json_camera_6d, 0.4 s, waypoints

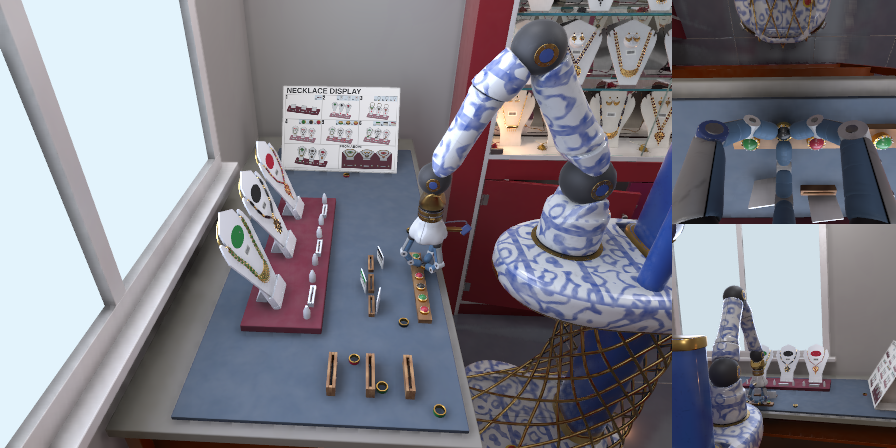R 227 107 1131, 2 84 55, -56 46 -69, 15, tips 0 -17 133, 14 8 133, -13 7 133. Base. Camera 1602, -1 -84 -55
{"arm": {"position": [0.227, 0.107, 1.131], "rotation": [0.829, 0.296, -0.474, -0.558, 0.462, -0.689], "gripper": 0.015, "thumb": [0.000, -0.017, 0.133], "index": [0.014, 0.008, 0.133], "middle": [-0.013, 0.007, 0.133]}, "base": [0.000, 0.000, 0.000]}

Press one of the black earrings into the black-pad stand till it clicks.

{"arm": {"position": [0.195, 0.068, 1.115], "rotation": [0.827, 0.368, -0.426, -0.556, 0.421, -0.716], "gripper": 0.000, "thumb": [0.000, -0.007, 0.126], "index": [0.000, 0.000, 0.122], "middle": [0.001, -0.001, 0.122]}, "base": [0.000, 0.000, 0.000]}
